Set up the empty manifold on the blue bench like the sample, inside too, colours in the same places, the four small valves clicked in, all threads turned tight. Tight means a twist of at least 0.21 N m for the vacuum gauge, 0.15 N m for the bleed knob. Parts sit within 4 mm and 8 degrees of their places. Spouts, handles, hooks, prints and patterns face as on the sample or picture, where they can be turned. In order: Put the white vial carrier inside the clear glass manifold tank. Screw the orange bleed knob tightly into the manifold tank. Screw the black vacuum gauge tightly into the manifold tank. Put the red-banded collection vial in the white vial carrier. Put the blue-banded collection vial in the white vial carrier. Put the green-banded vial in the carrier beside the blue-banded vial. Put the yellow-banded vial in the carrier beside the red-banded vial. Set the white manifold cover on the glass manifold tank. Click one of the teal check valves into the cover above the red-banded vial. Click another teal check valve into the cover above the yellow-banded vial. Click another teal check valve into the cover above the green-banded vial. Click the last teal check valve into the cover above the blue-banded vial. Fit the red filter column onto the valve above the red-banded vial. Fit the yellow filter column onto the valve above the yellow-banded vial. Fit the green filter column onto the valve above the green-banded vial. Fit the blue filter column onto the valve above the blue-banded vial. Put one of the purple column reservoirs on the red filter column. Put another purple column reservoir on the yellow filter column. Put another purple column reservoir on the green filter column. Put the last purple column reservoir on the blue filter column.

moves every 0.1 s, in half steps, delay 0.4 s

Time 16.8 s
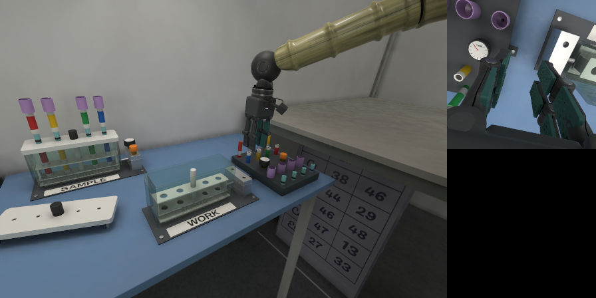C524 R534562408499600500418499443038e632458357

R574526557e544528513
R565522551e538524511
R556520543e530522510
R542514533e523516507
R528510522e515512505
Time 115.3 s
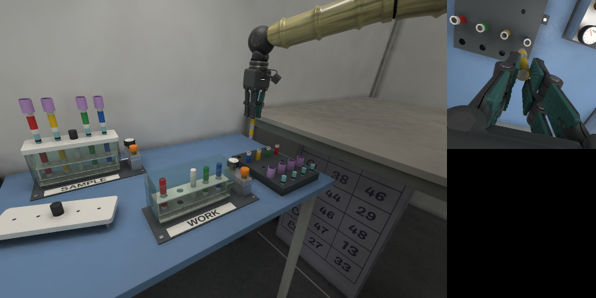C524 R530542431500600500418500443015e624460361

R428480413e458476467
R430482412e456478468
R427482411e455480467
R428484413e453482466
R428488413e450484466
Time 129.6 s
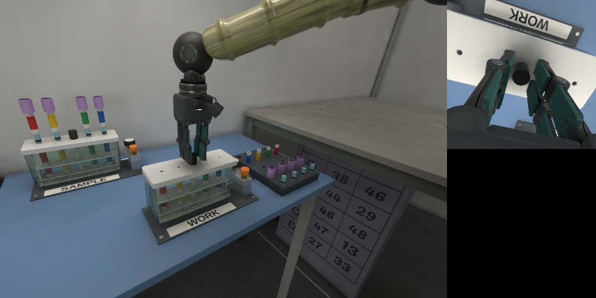C524 R485555370500600499418500443028e596458355

R589498529e587502514
R601510533e596504513
R606520532e596508510
R605526531502500499500e595512508
R605532531e594516509
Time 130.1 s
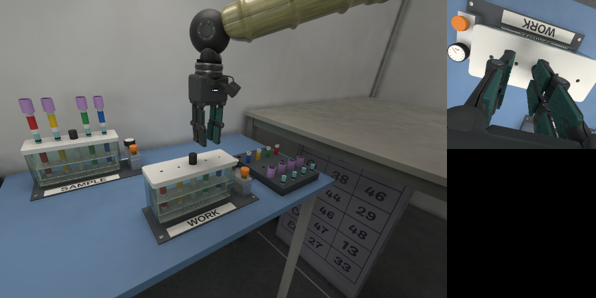C524 R496546374500600499418499443028e607455354

R603534532e591520509
R600538531e589526505
R599544530e586530505
R596548529502500499500e584532506
R589552529e575534507
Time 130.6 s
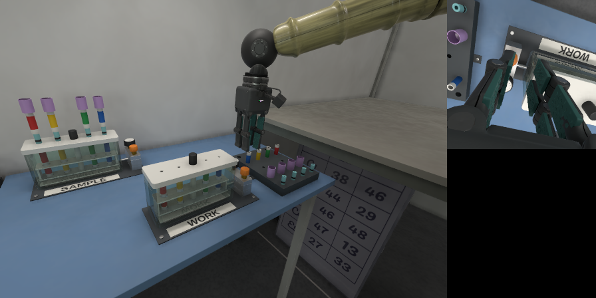C524 R525553382500600499418499443028e634458357

R580558525e564534507
R558564517e540530510
R530568510e512524516
R509566504e493518519
R500562500e486514519
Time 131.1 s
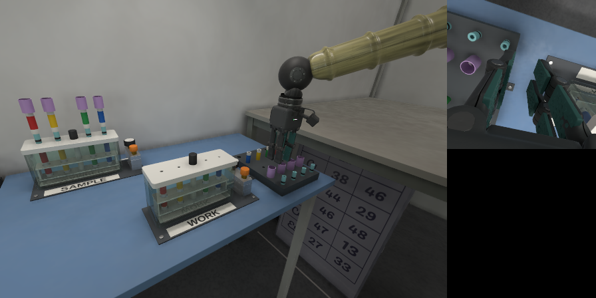C524 R551566391499600500418499443028e657466359

R499550498e486510516
R500532500
R500516500
hold
hold
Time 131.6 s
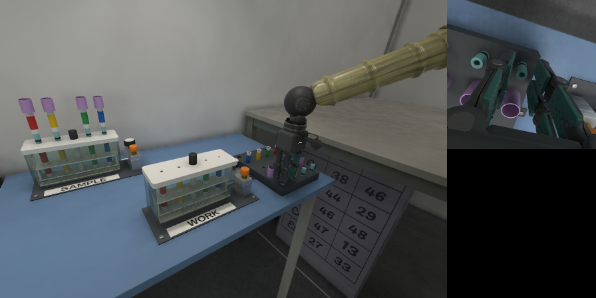C524 R557582392500600500418500443028e661473363

hold
hold
hold
R498498497
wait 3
R500500500500500500472
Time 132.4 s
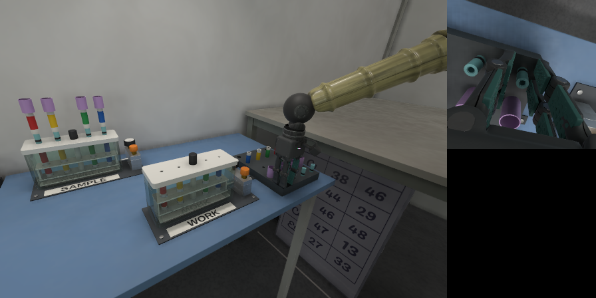C524 R557587392500600500418500443028e660474365

hold
hold
hold
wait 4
R497498499
R499488498
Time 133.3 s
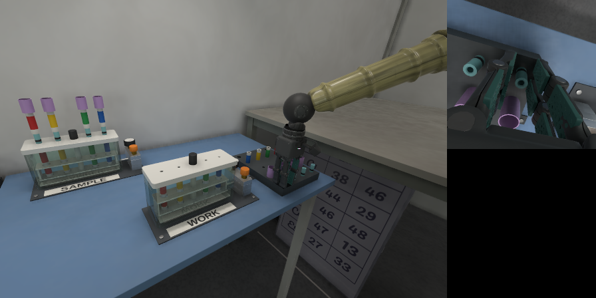C524 R557587392500600500418500443018e660474365

R497472499
R492448495
R481428493e503480482
R456422483e479472485
R431426473e451464486
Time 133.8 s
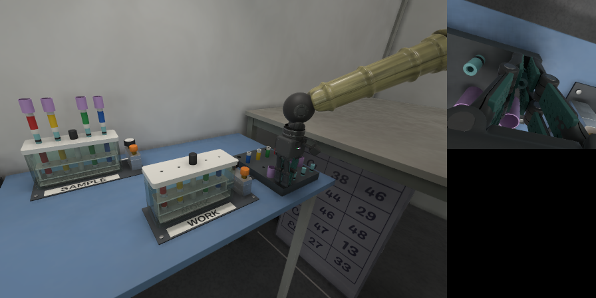C524 R557586392500600500418500443008e660473364

R413434467e431460489
R408442463e425464490
R405450463e421468491
R403456462e418472490
R400458462e415474490
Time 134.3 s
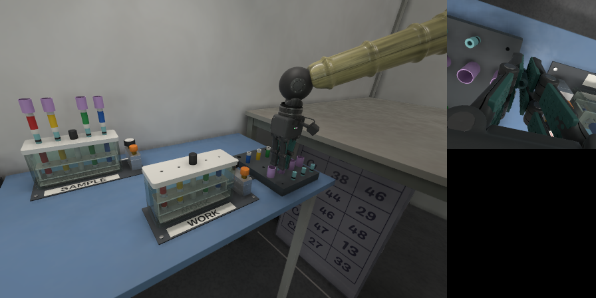C524 R548568389500600500418500443008e655466360

R400462462e414478488
R400466462e412482487
R397470461e410486486
R396476459e408490485
R396482459e406494486
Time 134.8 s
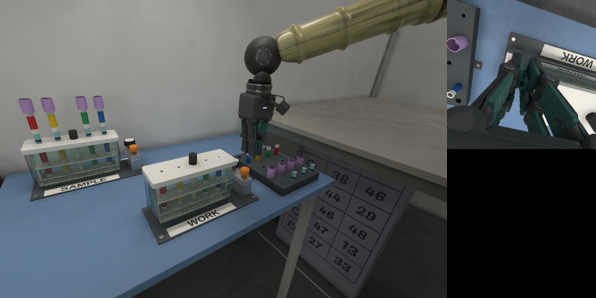C524 R522554379501600500418501443008e633457357

R394490460e405498484
R396500459e403504486
R403510462e410510486
R415520466
R438530477
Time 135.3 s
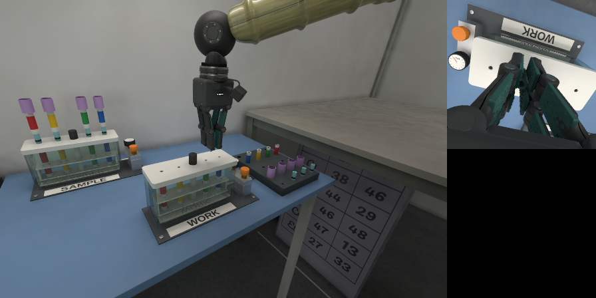C524 R494547368501600500418501443008e607454352

R463534486
R484528494
R497520499
R501512502
hold
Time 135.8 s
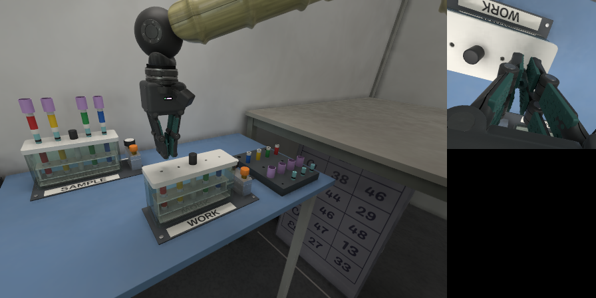C524 R470550359501600500418501443008e583456348

R500500500
hold
hold
R500504500
R500508500
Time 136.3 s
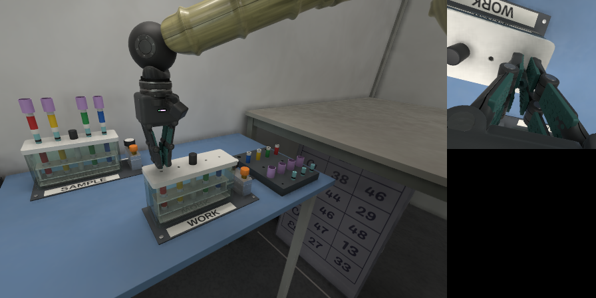C524 R468555358500600500418500443008e580458349

R500508500
R500508500
R500508500
R500508500e499508510
R500508500e501508509
R500510500e499504506
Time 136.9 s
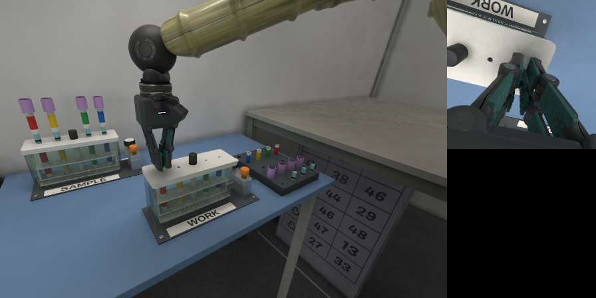C524 R468556358500600500418500443008e580458349

R499508498e498502501
R499508498e498502501
Re498502501
R500506500
hold
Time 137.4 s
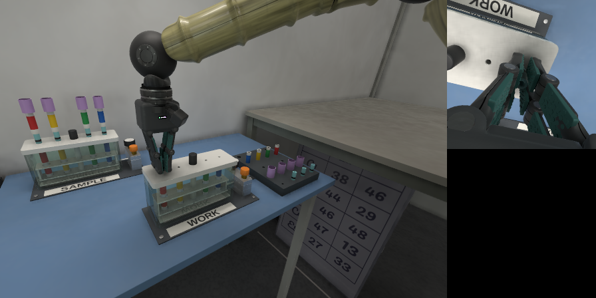C524 R468559358500600500418500443008e580459350

hold
R498518501
R498528501
R497536502
R497542502
R498544504
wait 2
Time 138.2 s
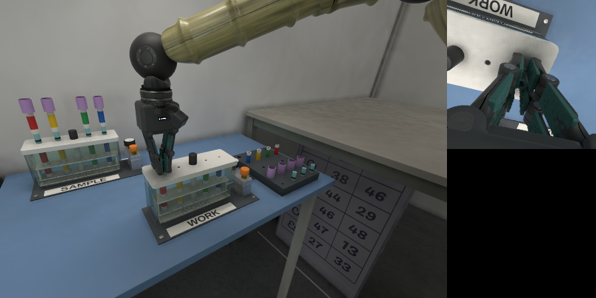C524 R468559358500600501418500443008e579459350

R498524501
R500506500
R500502500
hold
hold
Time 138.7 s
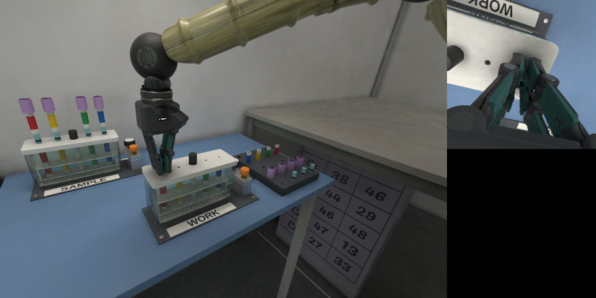C524 R468559358499600501418500443008e579459350

R500502500497500499518
hold
hold
R499500498
R499488498
R500472500
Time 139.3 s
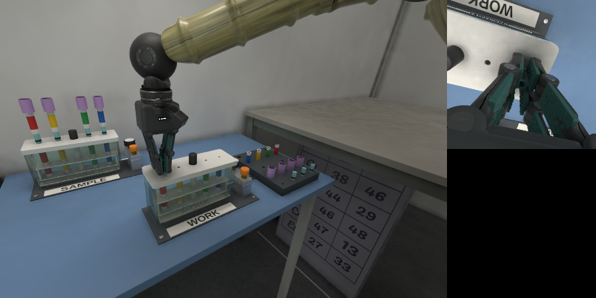C524 R468559358500600500418500443011e579459350

R503452501e515488493
R506436501e521486492
R518438505e531484492
R537454514e545484500
R561472525e562486508
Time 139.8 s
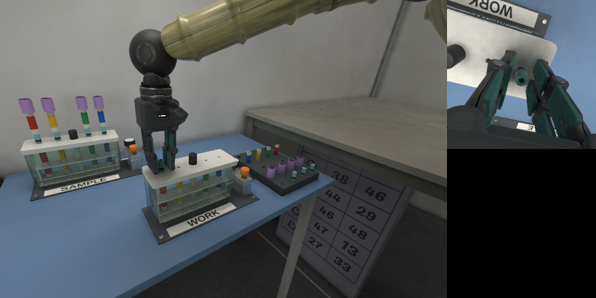C524 R467557358500600499418500443026e580458349

R579486535e577490513
R593498538e586494516
R599506541502500499500e593498519
R602514542e594502521
R603518544e594508518
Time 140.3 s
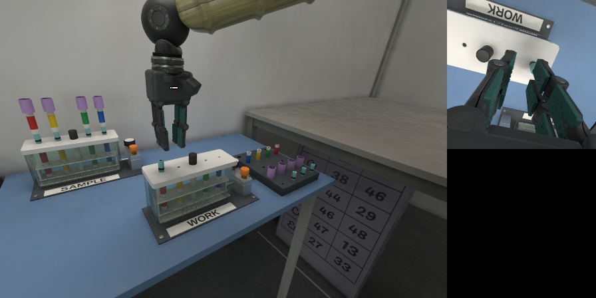C524 R475544362500600500418500443026e591454349

R603522544e592512515
R602524542e591514513
R599526541e590518512
R601528543e590522512
R602530542e591524509
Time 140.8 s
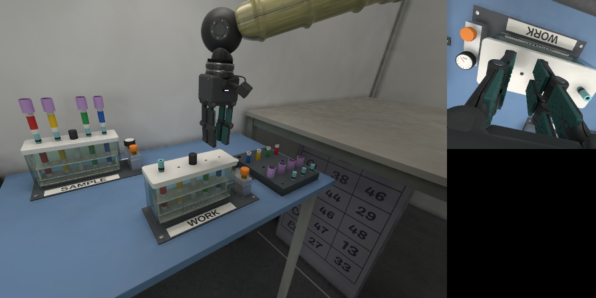C524 R502546373499600500418500443026e616454354

R601532543e588528508
R598534542e586532505
R599536541e585536503
R596538539e582538502
R590542538e578540503
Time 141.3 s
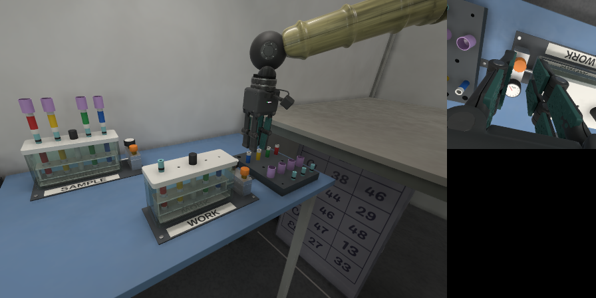C524 R530553384499600500418499443026e642460358

R582548536e566538503
R569550530e554536504
R549552521
R526556512
R509558504
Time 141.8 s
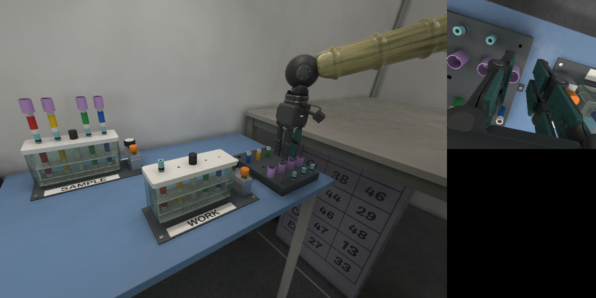C524 R556564395499600500418499443026e665471359

R503558501e493516519
R499548498e494514516
R500532500e493510511
R497516499
hold
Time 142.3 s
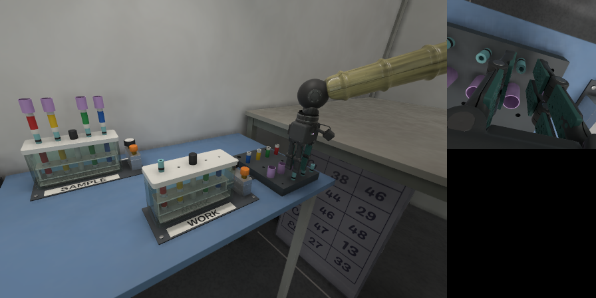C524 R568579400500600499418500443026e673478361

hold
hold
R500498500500500500474
hold
hold
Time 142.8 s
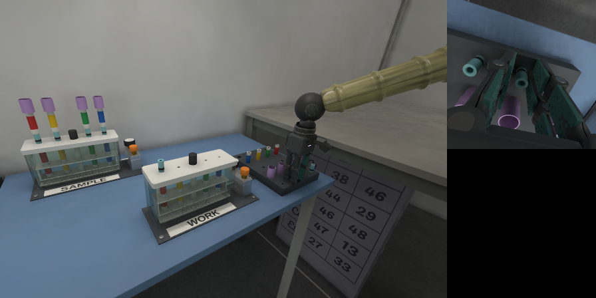C524 R568587400500600500418500443026e671480364

hold
R499500498
hold
R499494498
R500482500
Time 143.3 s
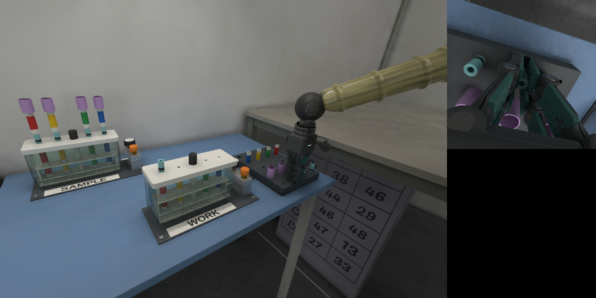C524 R568587400500600500418500443008e671480364

R496462498
R487438494e504482483
R468424487e486472485
R443424477e459460488
R419432469e436454493
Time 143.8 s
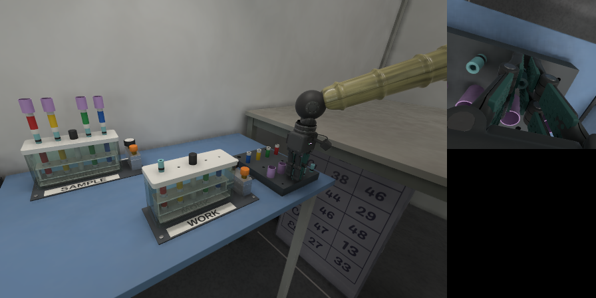C524 R568584400500600500418500443008e672480363

R408440463e426454495
R405446463e421458495
R404454461e419462495
R401458463e416466494
R400460462e416470494
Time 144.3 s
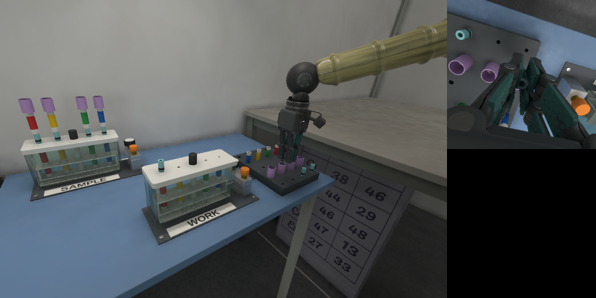C524 R554565395501600500418501443008e664471360

R399462460e415474492
R399464460e414476491
R399466460e413478489
R399468460e412482487
R399472460e410486486
